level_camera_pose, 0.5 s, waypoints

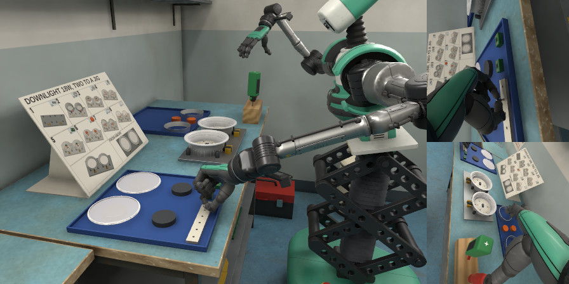R 196 163 1444, 0 100 0, -72 -1 -70, 96, tips 15 -37 106, 21 129 107, 4 131 108, -13 131 104, -31 124 84. L -25 428 667, -56 80 -21, 35 0 -94, 0, tips 17 -36 106, 19 -55 108, 7 -44 68, -10 -41 60, -22 -40 55. Base. Camera 1229, 0 36 93, 100 0 0
R549541611500600500428499430096t500500500i500500500m500500500r500500500l500500500 L494607417444580479535500406000t500500500i500500500m500500500r500500500l500500500 B500500500

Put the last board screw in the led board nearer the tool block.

Ri501500501m500499500 L494608417t500498499i501503499
